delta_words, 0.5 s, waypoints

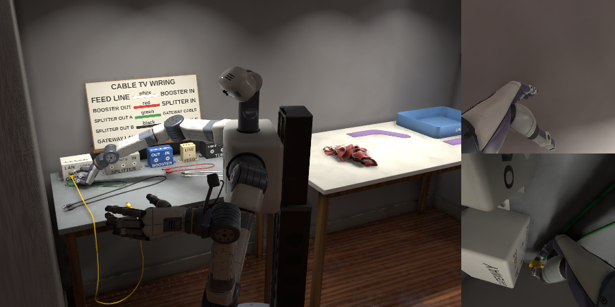R -729 807 1825, -100 3 1, 3 99 -10, 0, tips 14 38 124, 16 61 126, 7 45 62, -10 43 55, -22 42 51. L -228 463 886, -79 -1 61, 61 9 79, 96, tips 15 12 123, 21 -106 124, 4 -106 125, -13 -107 122, -28 -104 102. Base. Camera 849, 0 36 93, 100 0 0

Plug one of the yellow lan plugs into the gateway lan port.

R left 2 away 4 cw 1 close 1t501511497i502489497m500500500r500500500l500500500 L right 0 B500500500
